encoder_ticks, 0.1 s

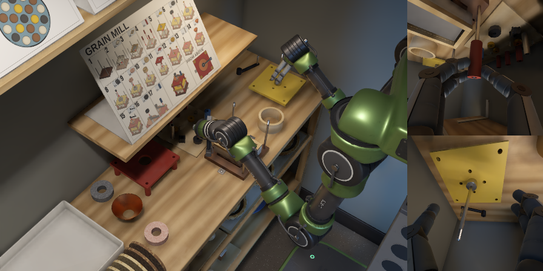R joints 7 6 116 -47 -94 -104, 534 -373 142, 32 -16 -93, 6 99 -15, 115, tips 0 -67 145, 12 65 147, -12 65 147. L joints -10 1 118 0 -64 -124, 575 58 160, 34 -60 -73, 87 49 0, 13, tips 0 16 145, 12 -15 147, -12 -13 147. Torso joints 639. Base. Camera -57 991 1427, 38 -53 -76, -81 -59 1
2127,2115,3367,1517,977,870,115,0,-67,145,12,65,147,-12,65,147,1932,2061,3396,2042,1325,638,13,0,16,145,12,-15,147,-12,-13,147,639,0,0,2048

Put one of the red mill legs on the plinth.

2126,2116,3366,1516,977,870,115,0,-66,145,12,65,147,-12,66,147,1933,2033,3332,2041,1418,639,0,0,8,142,12,-7,144,-12,-7,145,639,0,0,2048
